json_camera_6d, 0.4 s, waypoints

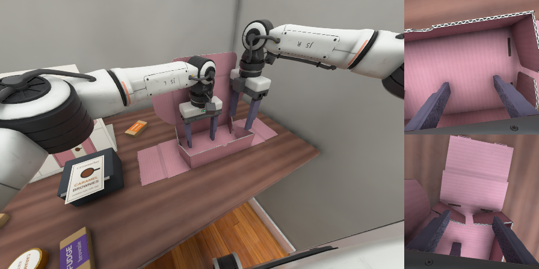R 144 -57 512, 2 74 67, 44 60 -67, 83. L -4 23 526, 0 73 68, -91 29 -31, 85. Base. Head -13 43. Camera 388, 0 -73 -68
{"right": {"position": [0.144, -0.057, 0.512], "rotation": [0.899, -0.304, 0.315, 0.437, 0.599, -0.671], "gripper": 0.083}, "left": {"position": [-0.004, 0.023, 0.526], "rotation": [0.419, 0.622, -0.661, -0.908, 0.285, -0.308], "gripper": 0.085}, "base": [0.000, 0.000, 0.000], "head": [-0.226, 0.751]}

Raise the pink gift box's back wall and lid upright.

{"right": {"position": [0.135, -0.047, 0.520], "rotation": [0.896, -0.302, 0.327, 0.445, 0.580, -0.682], "gripper": 0.080}, "left": {"position": [-0.010, -0.006, 0.489], "rotation": [0.426, 0.616, -0.662, -0.905, 0.287, -0.315], "gripper": 0.059}, "base": [0.000, 0.000, 0.000], "head": [-0.225, 0.751]}
